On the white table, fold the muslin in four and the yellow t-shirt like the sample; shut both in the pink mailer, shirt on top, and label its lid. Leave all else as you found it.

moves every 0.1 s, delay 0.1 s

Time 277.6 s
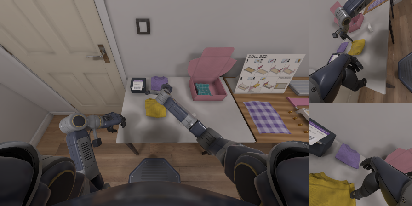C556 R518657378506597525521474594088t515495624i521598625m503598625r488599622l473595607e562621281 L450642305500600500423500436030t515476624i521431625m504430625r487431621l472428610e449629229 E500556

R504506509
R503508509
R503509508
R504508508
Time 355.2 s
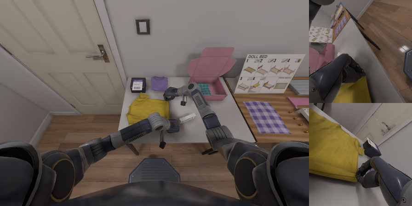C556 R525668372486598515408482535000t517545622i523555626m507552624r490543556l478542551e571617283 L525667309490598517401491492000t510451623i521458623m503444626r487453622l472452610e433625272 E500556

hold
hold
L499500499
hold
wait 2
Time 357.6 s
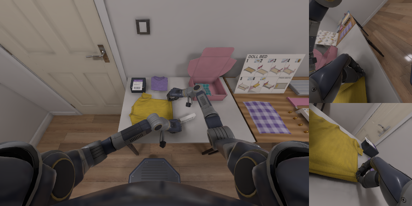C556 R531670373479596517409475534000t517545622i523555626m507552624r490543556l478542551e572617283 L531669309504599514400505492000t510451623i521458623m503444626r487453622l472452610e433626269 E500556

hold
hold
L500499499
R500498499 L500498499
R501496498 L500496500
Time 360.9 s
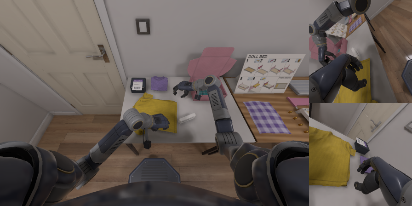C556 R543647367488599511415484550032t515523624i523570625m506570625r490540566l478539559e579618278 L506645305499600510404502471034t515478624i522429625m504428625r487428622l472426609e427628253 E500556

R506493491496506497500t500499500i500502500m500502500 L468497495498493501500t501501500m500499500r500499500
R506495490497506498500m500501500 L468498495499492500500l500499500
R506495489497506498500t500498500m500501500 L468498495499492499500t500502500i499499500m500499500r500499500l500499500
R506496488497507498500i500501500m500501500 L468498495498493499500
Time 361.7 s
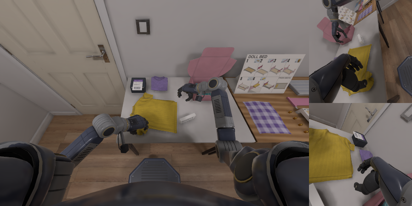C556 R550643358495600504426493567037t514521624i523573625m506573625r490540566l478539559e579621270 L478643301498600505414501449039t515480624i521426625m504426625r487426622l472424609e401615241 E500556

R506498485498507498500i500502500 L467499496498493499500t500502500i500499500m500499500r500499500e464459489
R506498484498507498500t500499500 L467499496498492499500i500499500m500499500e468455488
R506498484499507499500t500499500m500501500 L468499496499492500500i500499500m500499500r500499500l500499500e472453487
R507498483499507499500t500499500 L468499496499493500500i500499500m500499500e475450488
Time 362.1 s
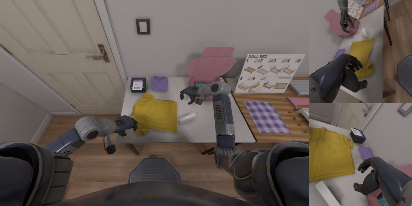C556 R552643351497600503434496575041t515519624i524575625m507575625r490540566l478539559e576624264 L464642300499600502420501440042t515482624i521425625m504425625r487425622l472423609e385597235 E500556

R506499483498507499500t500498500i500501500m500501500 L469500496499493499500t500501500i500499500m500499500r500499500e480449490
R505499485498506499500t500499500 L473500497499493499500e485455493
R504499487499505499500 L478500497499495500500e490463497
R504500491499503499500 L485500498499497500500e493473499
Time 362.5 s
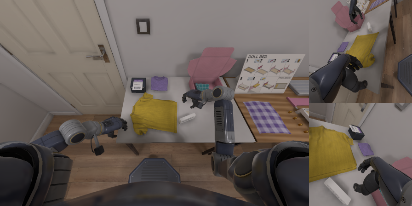C556 R555642345499600501441499581043t515518624i524576625m507576625r490540566l478539559e573627258 L451642299500600501427501432043t515482624i521424625m504424625r487424622l472422609e376576230 E500556

R502500494499502499500 L491499498500498500500e496481500
L496499499
R501500498 L499500499
L500500499500500500500
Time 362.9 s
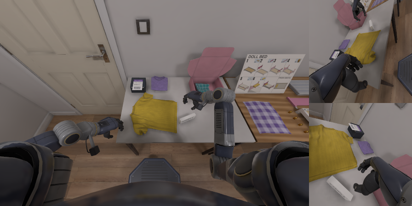C556 R555642343500600500444500583043t515518624i524576625m507576625r490540566l478539559e571628256 L448642299500600500429500430044t515482624i521424625m504424625r487424622l472422609e375567230 E500556

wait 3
L501499499
L502499499
hold
hold
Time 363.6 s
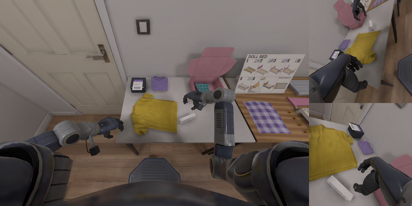C556 R556642343500600500443500582043t515518624i524576625m507576625r490540566l478539559e571628256 L448642299500600500429500430044t515482624i521424625m504424625r487424622l472422609e375567230 E500556

hold
R499500497501501500500 L503501500500499500500
R496500494501503500500 L505501501500497500500
R491500489500506500500 L509502502500495500500
R487501485500508500500 L513504504500493500500e506528503
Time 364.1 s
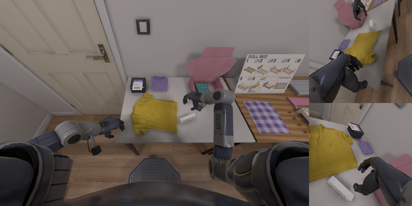C556 R555642342500600501445499584043t515518624i524576625m507576625r490540566l478539559e569629254 L449642299500600500430500429044t515482624i521424625m504424625r487424622l472422609e375570230 E500556

R484502482500510500500 L516506505500491500500e508531508
R482503481500511500500t500501500i500499500m500499500 L517507506500489500500e510534509
R482505481500512500500 L517507506500489500500e512534510
R484506481500512500500 L517508506500489501500e513532513
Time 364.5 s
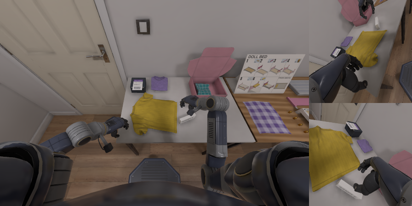C556 R548643335500600501458499591043t515518624i524576625m507576625r490540566l478539559e559631246 L455645301500600500440500420044t515482624i521424625m504424625r487424622l472422609e379584232 E500556

R484507482500512500500 L517509506500489501500e514529514
R485508484500512500500i500499500m500499500 L516509506500489500500e514526514
R486509485500512500500m499500500 L515509507501489500500e513524515
R488509486500511500500m499500500 L514509506501490500500e513521515
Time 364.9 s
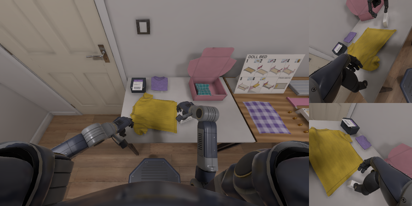C556 R541647327500600501476499597041t515519624i524575625m507575625r490540566l478539559e546630234 L462649305500600499454499411044t515482624i521424625m504424625r487424622l472422609e385597238 E500556

R493505491500507500500m500501500 L509506503500494500500e508512510
R498502496m501500500e501498495
Re509501500
R499501497500501500500 L503501500500498500500
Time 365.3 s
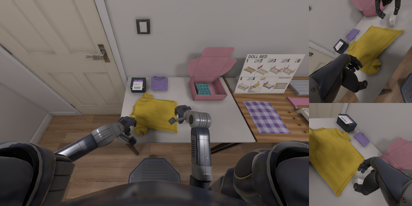C556 R537649324500600501487499599041t515519624i524574625m506575625r490540566l478539559e541628227 L466652306500600500463500407044t515482624i521424625m504424625r487424622l472422609e388602242 E500556

R495505492500506500500 L508506503500494500500
R490510488500511500500 L512511506500492500500e515517511
R489513487500512500500 L514513507501491501500e515516516
R489516489500511500500 L513514508501491501500
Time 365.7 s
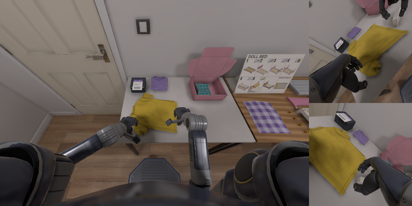C556 R535652321500600500495500600041t515519624i524574625m507575625r490540566l478539559e538626222 L469654308500600499470499405044t515482624i521424625m504424625r487424622l472422609e392607244 E500556

R491520490500510500500e492491482 L512515507500492500500
R493522491500509500500e499494485 L509515505500493500500
R496522494500507500500e503497490 L505516502500495500500
R499521497500504500500 L502517500500497500500
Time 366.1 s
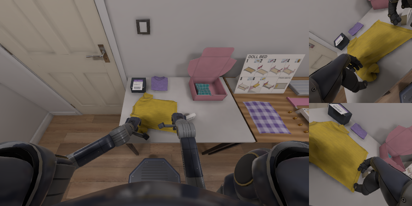C556 R531660317500600500511500599041t515519624i524574625m507575625r490540566l478539559e535622214 L474661311500600500482500402044t515482624i521424625m504424625r487424622l472422609e400614247 E500556

R500520499 L500516500
R500516499 L500513500
R500511499 L500509499
R500506499 L501505498
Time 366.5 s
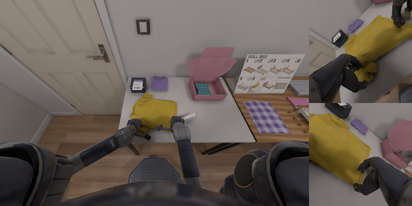C556 R530669316500600500514500599041t515519624i524574625m507575625r490540566l478539559e535622213 L474668312500600499485499401044t515482624i521424625m504424625r487424622l472422609e401615246 E500556

L501502499
R501500499
hold
hold
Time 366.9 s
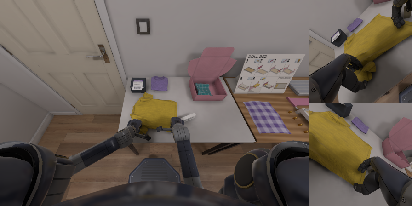C556 R530670316500600500514500599041t515519624i524574625m507575625r490540566l478539559e535622213 L474670312500600499485499401044t515482624i521424625m504424625r487424622l472422609e402615246 E500556

hold
R500502499 L500501499
R500504499 L500502499
R501504499
R501504499 L500501499
R501505499m499500500
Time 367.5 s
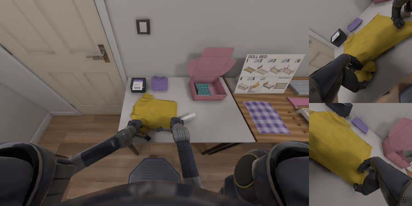C556 R530671317500600501514500599040t515519624i523574625m507574625r490540566l478539559e535622213 L474670312500600499485499401044t515482624i521424625m504424625r487424622l472422609e401615246 E500556

L501502500
Ri500502500 L501502500
Rt500501500 L501501500
Rm500501501 L501501500
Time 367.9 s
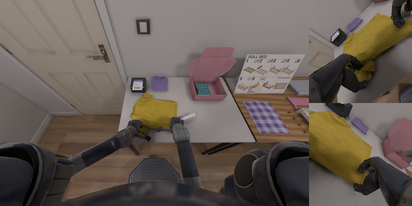C556 R530672317500600501514499599040t515519624i523573625m506574625r490540566l478539559e535622213 L474671312500600499485500401043t515482624i521424625m504424625r487424622l472422609e402616247 E500556

Rt500502500i500501500 L500502499t500498500i500501500m500501500r500505500l500505500
R501505497t501510499i500496500m500496500r500500499l500500499 L500502498t501493500i500503500m500502500r500506500l500506500
R500505497t501519496i499491499m500491498r500500497l501500497 L500502498500500500500t501486498i500507499m500504499
R500504496t502528492i499486497m500486496 L500502497t502478495i500512498m500507499r500503500
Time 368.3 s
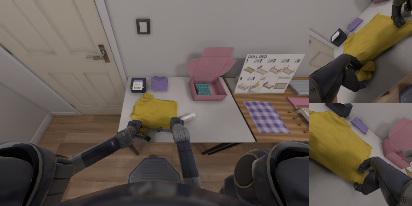C556 R530672317500600501514499599033t515524624i523572625m506572625r490540565l478539559e535621213 L474671312500600500485500401038t515478624i521426625m504425625r487429622l472427609e401615246 E500556

R500504495t502524492i499486497m500487496r500500497l501501497 L500503497t502478493i500514497m500508498r500503500l501503500
R500504495t501512496m500492498r500500497l501501497 L500502497t501487496m500506499r500504500l501504500
R500504496t500501501i500496500m500497500 L500502496t500498500i500504500m500504500r500505500l500506500
R499504496t499496503i500498501m500499502r500500497l500500498 L500502496t499505503i500500501m500502501r500505500l500505500
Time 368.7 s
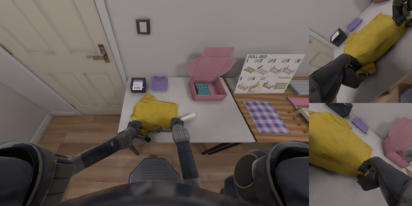C556 R530672316500600501514499599000t517545618i523561623m506559621r490540561l479540555e534621212 L474672311500600500485500401006t517457619i521438623m504434623r487433622l473431609e401615246 E500556

R499505495t499494503i500499501m500501502l500500498 L500503497t499507503r500504500l500504500
R499505494t499494503m500500502r500501497l500500498 L499503497t499507503i500499501r500503500l500503500
L499503496m500500501r500503500
R500506495t500495502i501501501m500502501r500500502l500500502 L499504496l500502500
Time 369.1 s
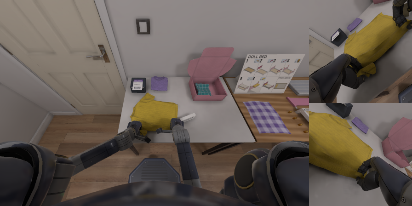C556 R530672315500600502515498599006t516539622i523560624m506559623r490540558l479540552e534620211 L474672310501600501485501401013t516465622i521437624m504435624r487438622l472436609e400615246 E500556

R500506495t499493502i501502502m500503502r500500508l500499507 L499504496t500498500i500502500m500502501
R499506494i501502502m500504502 L499503496t500493498i500504499m500503500
R499506494t500499500i500503501m500502501 L499503496t501488496i500507498m500504499r500501500l500501500
R499506494t501509498i500499499m500497499r499500500l500501500 L500503496t501485495i499509498m500505499r500502500l500502500
